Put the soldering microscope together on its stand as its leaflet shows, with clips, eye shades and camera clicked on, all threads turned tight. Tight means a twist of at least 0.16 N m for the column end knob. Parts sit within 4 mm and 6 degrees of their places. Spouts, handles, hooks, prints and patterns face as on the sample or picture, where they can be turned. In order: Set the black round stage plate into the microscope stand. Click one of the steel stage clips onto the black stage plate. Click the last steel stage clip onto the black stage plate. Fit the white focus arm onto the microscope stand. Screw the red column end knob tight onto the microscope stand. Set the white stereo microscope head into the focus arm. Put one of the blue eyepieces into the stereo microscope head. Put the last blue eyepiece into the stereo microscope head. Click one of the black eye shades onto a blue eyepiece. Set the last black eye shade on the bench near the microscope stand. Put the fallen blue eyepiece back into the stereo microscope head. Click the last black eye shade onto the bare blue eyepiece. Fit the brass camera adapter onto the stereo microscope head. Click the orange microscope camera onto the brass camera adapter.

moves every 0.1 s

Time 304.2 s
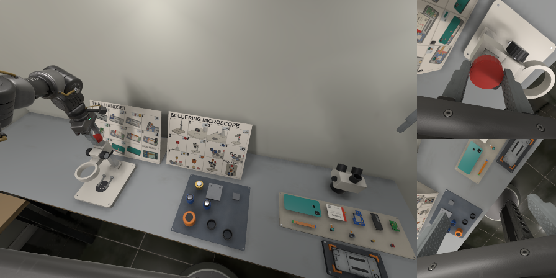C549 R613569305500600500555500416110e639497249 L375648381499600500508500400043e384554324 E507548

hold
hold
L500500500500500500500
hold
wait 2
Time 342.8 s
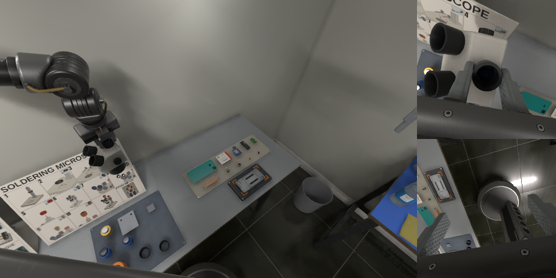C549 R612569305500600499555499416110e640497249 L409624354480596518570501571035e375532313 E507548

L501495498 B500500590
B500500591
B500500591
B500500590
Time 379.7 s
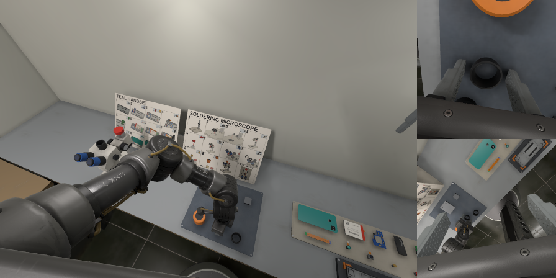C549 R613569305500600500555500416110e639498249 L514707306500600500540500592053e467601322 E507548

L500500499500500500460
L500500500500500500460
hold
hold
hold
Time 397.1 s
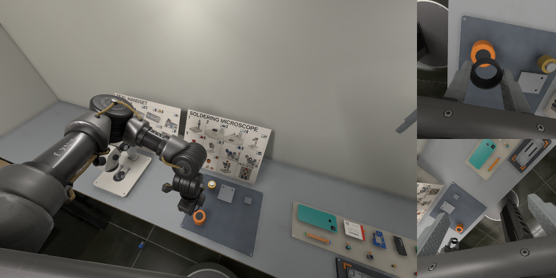C549 R613569305500600500555500416110e640498249 L485671315502600505540494592040e434577337 E507548

L448476520510499497500
L448476519511499497500
L447476519511499497500e436479488
L446476518510499496500e431478480
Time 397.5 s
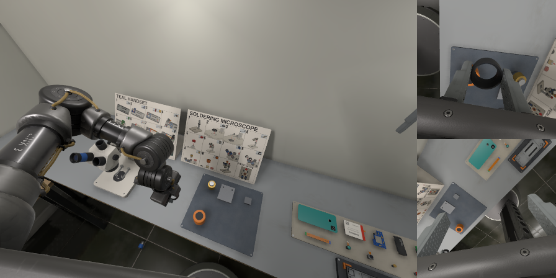C549 R613569305500600500555500416110e639498249 L465662323506598519538480590040e410569335 E507548

L447477516510499496500e426483472
L446477515510499496500e421491459
L445477514511499497500
L444478513510499497500
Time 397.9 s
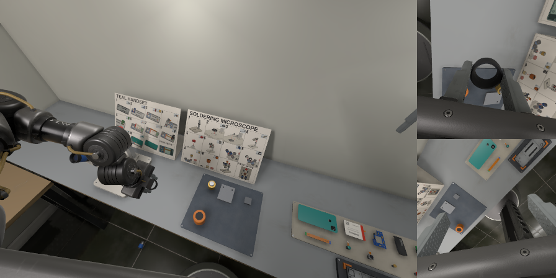C549 R613569305500600500555500416110e640498249 L444653329511594532536466587040e381564321 E507548

L444478512511499496500
L444479511511499496500
L443479509511499496500
L443480509510499496500
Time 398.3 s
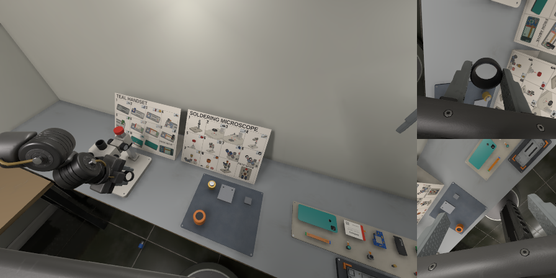C549 R613569305500600500555500416110e640498249 L423645333515588544532453582040e354562291 E507548

L442480509510499496500
L442481509511500496500
L445483508511500497500
L448486508510500497500
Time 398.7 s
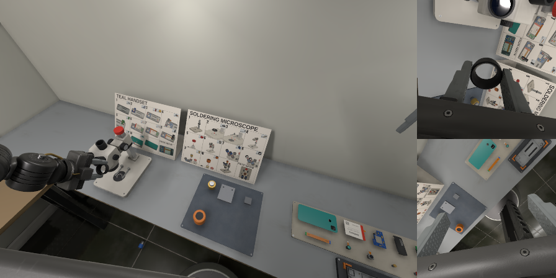C549 R613569305500600500555500416110e640498249 L402638337519581556529441575040e343557260 E507548

L455490508507499497500
L462495509505500498500
L473501511503500499500
L483506511
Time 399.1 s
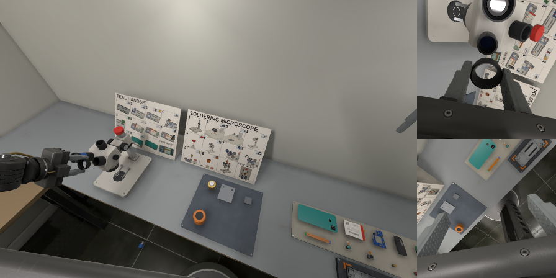C549 R613569305500600500555500416110e640498250 L387636340521576562527435571040e342554249 E507548

L492506508
hold
hold
hold
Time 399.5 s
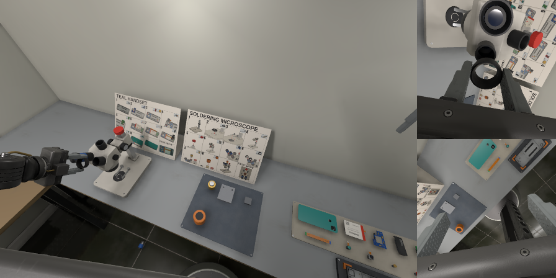C549 R613569305500600500555500416110e640498249 L384637342521576562527434571040e342555250 E507548

hold
hold
L509506500498500501500
L520512499495500502500
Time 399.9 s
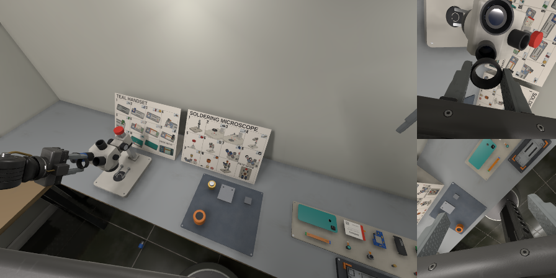C549 R613569305500600500555500416110e640498249 L385638342521576562527435571040e342555251 E507548

L536517499491500503500
L546518498489499504500
L554520498487500504500e514513564
L555523498487500504500e521511572
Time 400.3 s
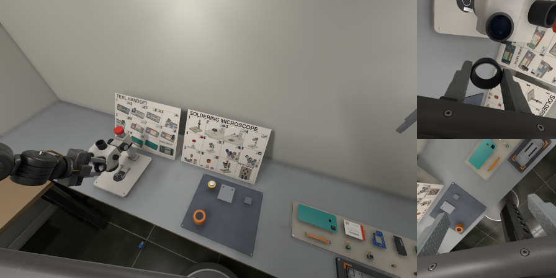C549 R613569305500600500555500416110e640498249 L398643341517583553529444578040e345559268 E507548

L553527498487500504500e531511577
L551533497487500505500e536517576
L546539497487500505500e543520571
L542543497487500504500
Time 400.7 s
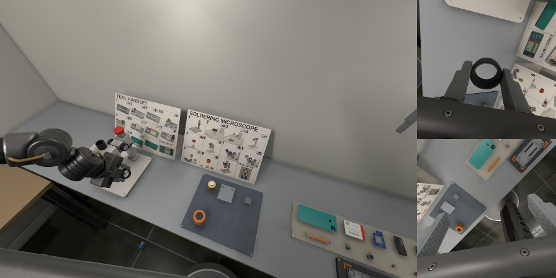C549 R613569305500600500555500416110e640498249 L420656340512592537532461587040e358565296 E507548

L538547497487499504500
L534550496486499504500
L530552496487500505500
L527553496487500505500
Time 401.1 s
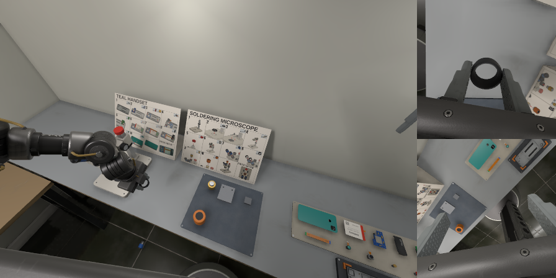C549 R613569305500600500555500416110e640498249 L433675339506598520533479592040e376575314 E507548

L523553496488500504500e547531525
L518551497488500504500
L512545498490500503500
L509537498492500502500
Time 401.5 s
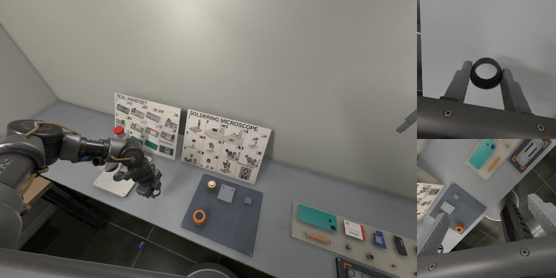C549 R613569305500600500555500416110e639498249 L441694338501600504534496594040e393587322 E507548

L505530498
L502523499498500501500
L500513500
L500505500
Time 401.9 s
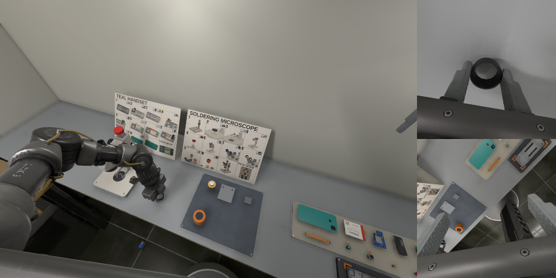C549 R613569305500600500555500416110e640498249 L442704338500600500534500594040e399593323 E507548

hold
hold
hold
L499503500
L499507500
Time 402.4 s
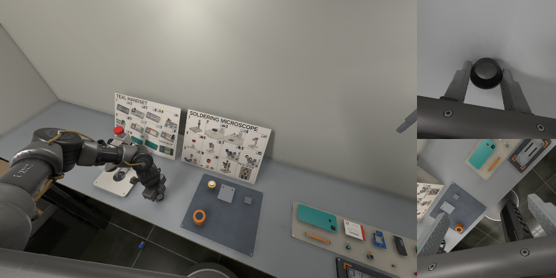C549 R613569305500600500555500416110e639498249 L442704338500600500534500594040e399593323 E507548

L499510500
L500509500500500500518
hold
L500502500
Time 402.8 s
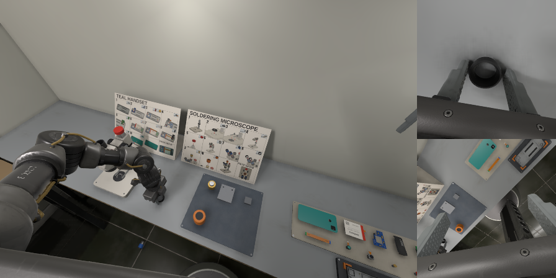C549 R613569305500600500555500416110e639498249 L442707338500600500534500594057e400595322 E507548

hold
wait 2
E507500
E526500
E555500
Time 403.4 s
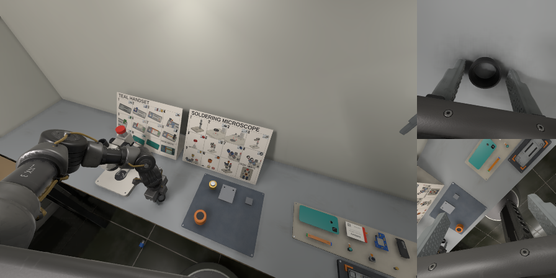C549 R614569302500600500553500415110e640498246 L445707339500600500536500593058e402596325 E508548

E589499
E620499
E644499
E657499
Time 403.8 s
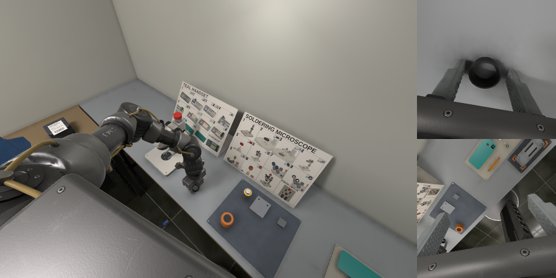C548 R631569259500600500521500402110e636498198 L484707352500600500566500575058e439596352 E528548

E661499
E654499
E636499
E608499
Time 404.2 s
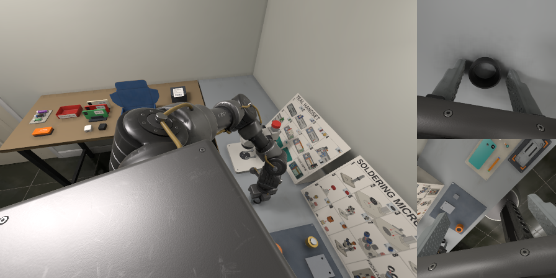C548 R616569166500600500451500413110e580498117 L567708333500600500599500513058e534596363 E569548

E573500
hold
hold
hold
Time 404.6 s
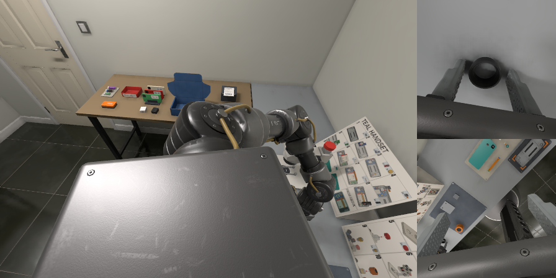C548 R597569140500600500431500428110e549498101 L590708313500600500599500489058e565596351 E584548

hold
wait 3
E492500
E471500
E439500
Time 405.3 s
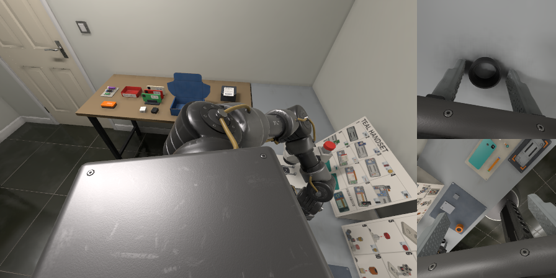C548 R599569142500600500433500426110e552498102 L588708315500600500600500491058e562596352 E582548

E405500
E375500
E356500
E349500
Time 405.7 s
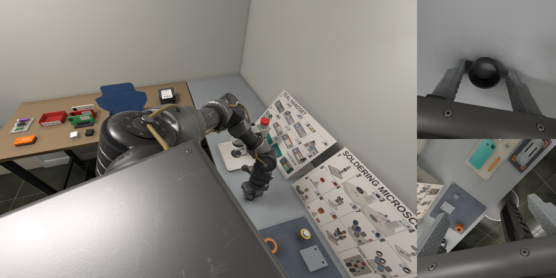C548 R628569193500600500471500404110e603498137 L544708345500600500594500535058e505596367 E557548

E356500
E375500
E406500
hold
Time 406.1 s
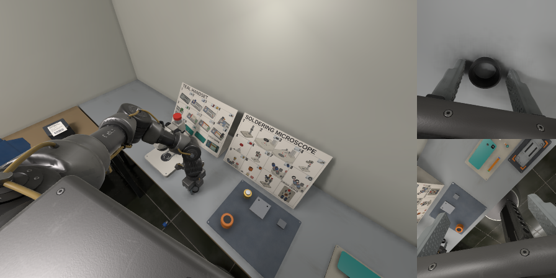C548 R630569265500600500525500403110e638498204 L479708351500600500562500579058e434596349 E525548

hold
hold
hold
hold
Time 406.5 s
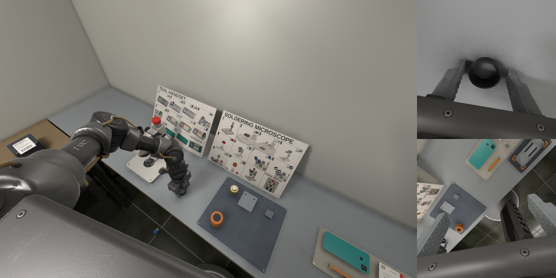C548 R626569277500600500534500406110e640498217 L468708348500600500554500584058e423596343 E520548

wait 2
L500489500
L500479500501501500500
L500471501504507498500e488479506
L500471501507514497506
